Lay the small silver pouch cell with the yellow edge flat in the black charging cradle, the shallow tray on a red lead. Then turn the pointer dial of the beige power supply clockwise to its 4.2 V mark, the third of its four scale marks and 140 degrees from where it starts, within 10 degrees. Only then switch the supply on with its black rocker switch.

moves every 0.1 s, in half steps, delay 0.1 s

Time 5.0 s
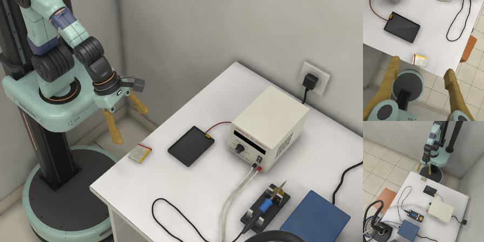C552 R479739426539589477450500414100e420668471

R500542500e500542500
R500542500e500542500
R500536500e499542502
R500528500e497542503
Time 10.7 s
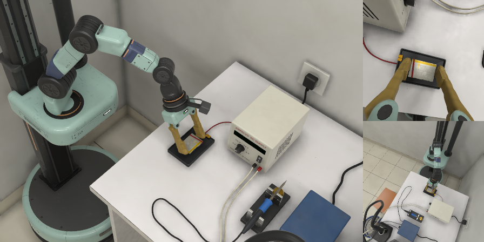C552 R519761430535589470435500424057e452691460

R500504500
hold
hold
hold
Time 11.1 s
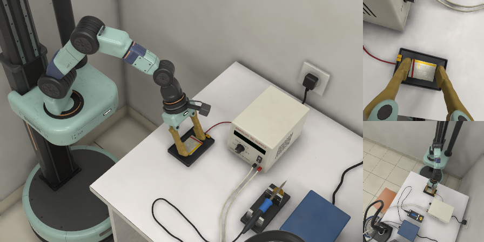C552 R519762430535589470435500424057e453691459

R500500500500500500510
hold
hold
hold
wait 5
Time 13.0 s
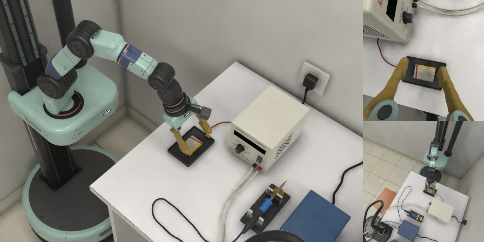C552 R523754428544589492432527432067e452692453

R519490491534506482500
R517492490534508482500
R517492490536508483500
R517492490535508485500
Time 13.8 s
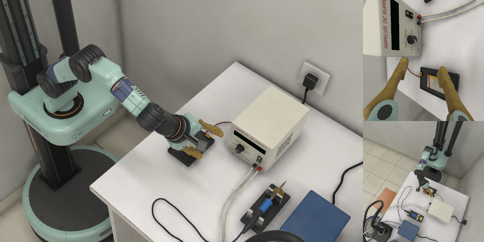C552 R530751424564572526438569463067e454699442

R518496488535508485500
R517498490536508483500
R517498490534508482500
R516498488533508484500
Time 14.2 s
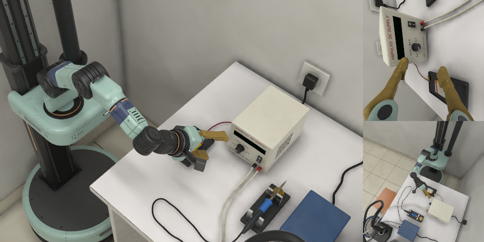C552 R534750422574556539445583485067e456706435

R516496488535506485500
R516498488535506485500
R518498488534508482500
R516498488531508484500
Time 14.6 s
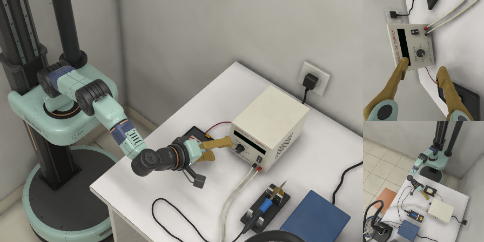C552 R537750419581536547455589510067e457715429

R514498487528506487500
R511498490523506490500
R508498494515504492500
R503500497507502496500
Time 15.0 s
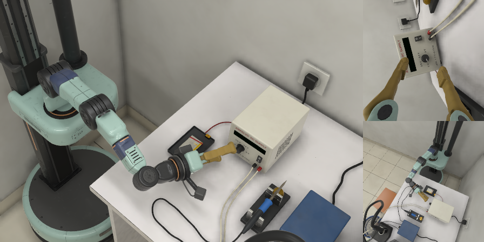C552 R540749417586516548466588532067e459724426

hold
R500500500
hold
hold
R507504504500500500469
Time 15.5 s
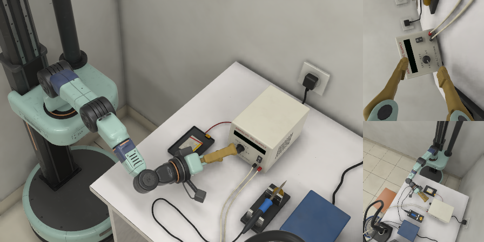C552 R541749416587514548467588534067e459725425

R514510508
R527514516
R536516520
R533512517
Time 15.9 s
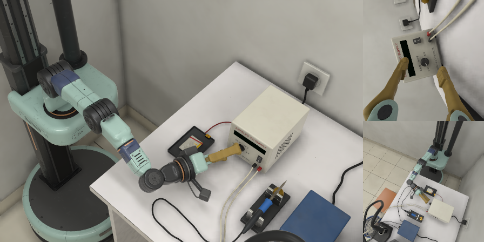C552 R545751419586514548467588534061e460727426

R522506510
R513502506
R507502504
hold
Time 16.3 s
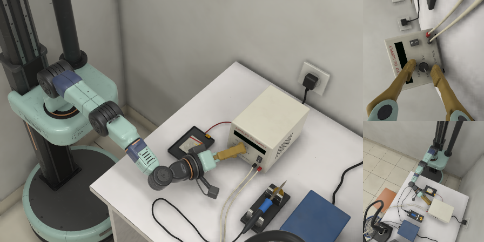C552 R549753421586514548467588534036e463732428

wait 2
R500498500500500500477
hold
R500500500
hold
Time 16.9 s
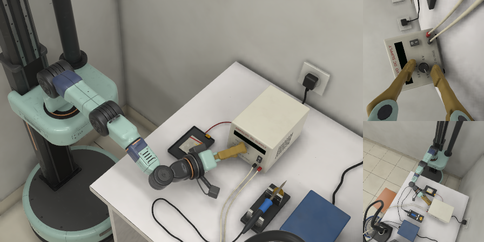C552 R549753422587514548467588534036e463732428

hold
hold
hold
hold
R500498500511502505494
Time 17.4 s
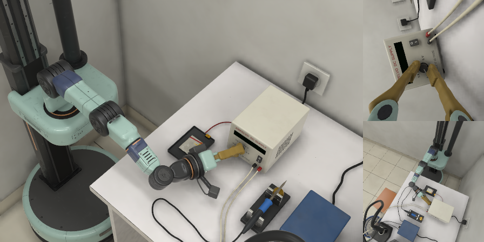C552 R549753422587514548467588534017e463732428

R500498500529504516500
R500498500552508529500
R500500500576514541500
R500500500590516549500
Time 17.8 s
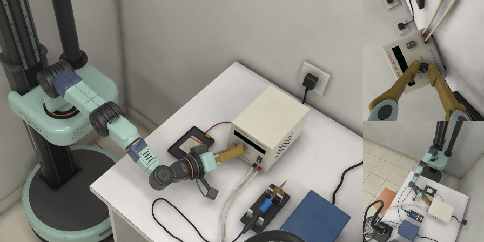C552 R549753421586515548458575551018e463732428

R500500500596516551500
R500500500596516551500
R500500500596518553500
R500500500596518553500
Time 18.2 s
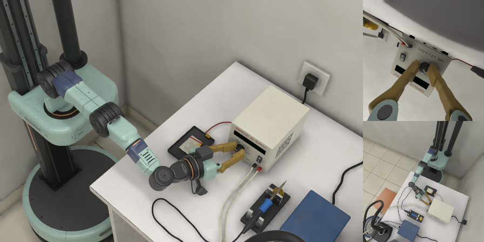C552 R549753421586514549450509586019e463733428

R500500500594518552500
R502500499594518552500
R502500499595518555500
R502500501585514548500
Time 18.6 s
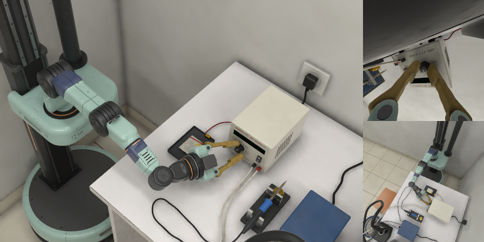C552 R549753421587514548471435571018e463732428

R504500501567510537504
R504500501544506522500
R504500501518504509500
hold
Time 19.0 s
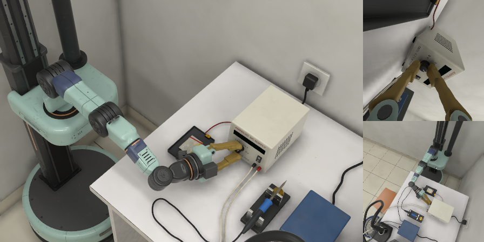C552 R549753421586514548498405531017e463733428

R503498503500500500504
hold
hold
hold
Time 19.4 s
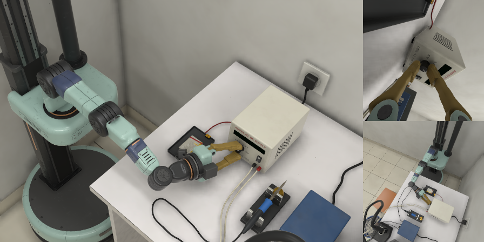C552 R549753421586514548500404529017e463732428

hold
R503498503501500498511
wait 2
R503498503498500499500
hold
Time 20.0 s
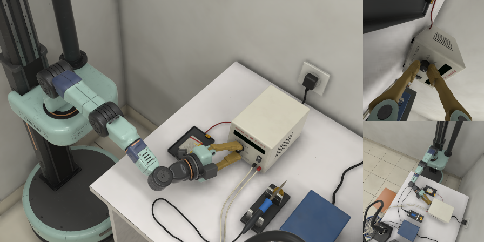C552 R549753421586514548499404528018e463732428

hold
R495500497
R484498491
R475496485
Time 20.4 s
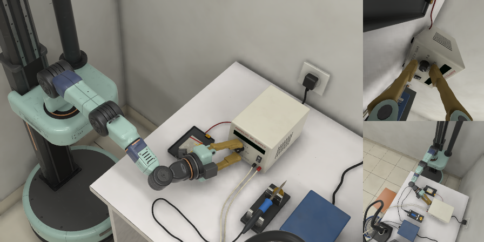C552 R549753421586514548499404529028e463732428

R469494483
R476496487
hold
R498500499
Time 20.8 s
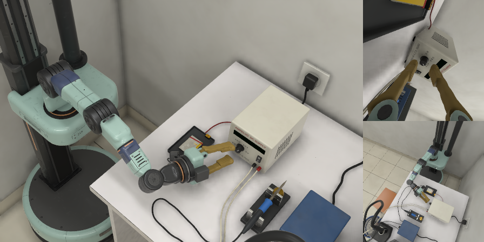C552 R543752418587514548499404529028e460728426

hold
hold
R503500495496504501472
R509502490491506504500
R519502482483512508500
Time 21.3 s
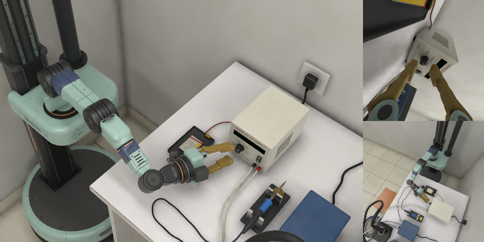C552 R544752418587515547500405530028e460727426

R526500474477518510500
R529500469470520511500
R530500467468522512500
R530500467470522513500
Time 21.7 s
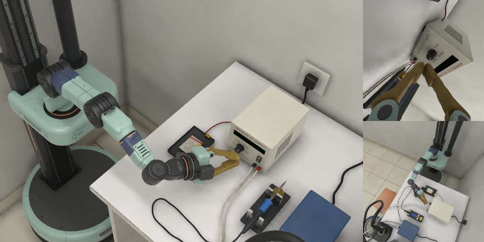C552 R548752413590527534510411545000e461723428

R531502469472522513500
R537504479475520510500
R541506493479516507500
R536508506488510505500
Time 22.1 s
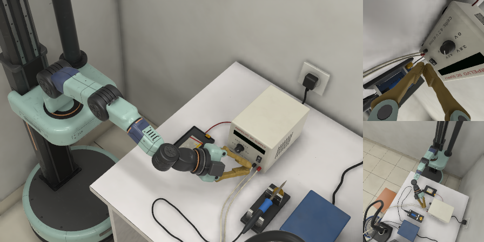C552 R556753407591541511526425560000e465722433

R527510516
R517512515
R511512511
hold
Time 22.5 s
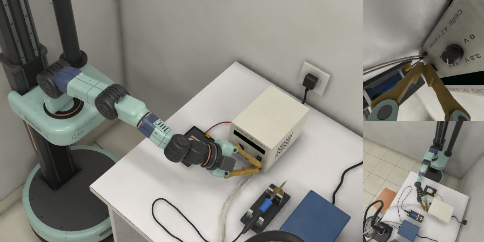C552 R561754409590543507529427562000e467724435

R507506506
hold
R503502505
R497500497
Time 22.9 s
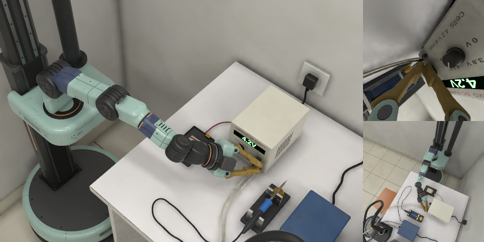C552 R562755409590542507529427562000e468725435

R490494491
R473480486
R459470485
R461470490
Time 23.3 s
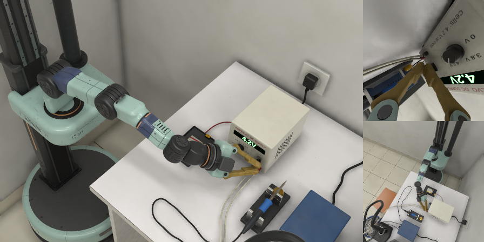C552 R559754408590542507529427562000e466722435

R472478495
R485490500
hold
hold
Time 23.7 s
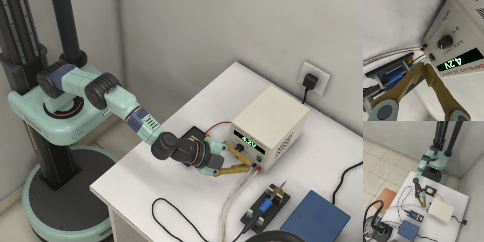C552 R553749407590542507529427562000e462713435

hold
R494492500498500499540
R485482500498500499540
R470464502500500500540
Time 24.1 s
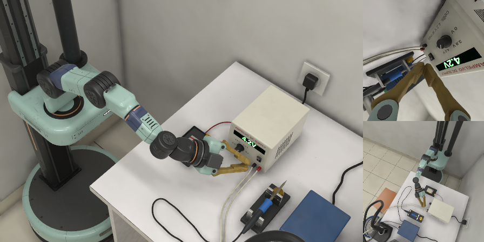C552 R552747407590542507529428563000e461711435

R459450506502500501540
R450440507500500500540
R448438507500498500540
R455442506500498500540
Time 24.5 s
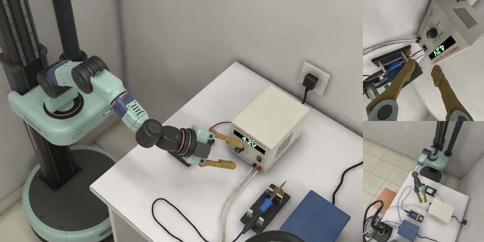C552 R543737408590542507529428563046e455703438

R464454505502500501540
R474468503502500501527
R483480502
hold
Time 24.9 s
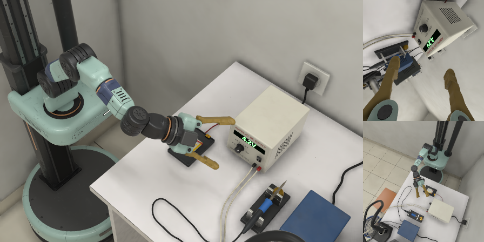C552 R536728408590542507529427562100e449696441

hold
R500500500
hold
hold
